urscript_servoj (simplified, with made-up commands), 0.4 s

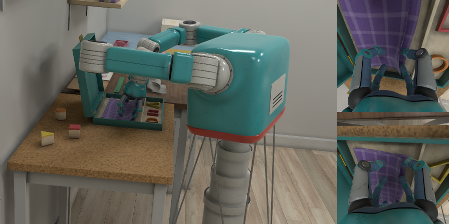R joints 88 35 -79 104 77 -78 -72, 450 -38 30, 18 9 -98, -93 34 -14, 46, tips 0 -30 123, 29 0 123, 0 30 123, -30 0 123. L joints 89 42 -82 122 -104 88 -10, 384 113 30, 18 10 -98, -32 -93 -15, 45, tips 0 29 123, 29 0 123, 0 -29 123, -30 0 123. Torso joints 313. Base. Camera -428 1554 634, 39 -86 -33, -89 -44 10
right: servoj([1.5410, 0.6060, -1.3728, 1.8123, 1.3397, -1.3561, -1.2595])
right: rq_move(162)
right: set_thumb([0.000, -0.030, 0.123])
right: set_index([0.029, 0.000, 0.123])
right: set_middle([0.000, 0.030, 0.123])
right: set_ring([-0.030, 0.000, 0.123])
left: servoj([1.5579, 0.7323, -1.4375, 2.1346, -1.8109, 1.5286, -0.1714])
left: rq_move(164)
left: set_thumb([0.000, 0.029, 0.123])
left: set_index([0.029, 0.000, 0.123])
left: set_middle([0.000, -0.029, 0.123])
left: set_ring([-0.030, 0.000, 0.123])
set_torso([0.313])
set_base([0.000, 0.000, 0.0000])

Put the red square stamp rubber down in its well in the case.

right: servoj([1.5487, 0.6329, -1.3709, 1.8702, 1.3462, -1.3647, -1.2262])
right: set_index([0.030, 0.000, 0.122])
right: set_middle([0.000, 0.029, 0.123])
right: set_ring([-0.030, 0.000, 0.122])
left: servoj([1.5707, 0.7169, -1.4270, 2.1629, -1.7960, 1.5467, -0.1294])
left: set_thumb([0.000, 0.030, 0.123])
left: set_index([0.030, 0.000, 0.123])
left: set_middle([0.000, -0.030, 0.123])
set_base([0.000, 0.000, 0.0005])
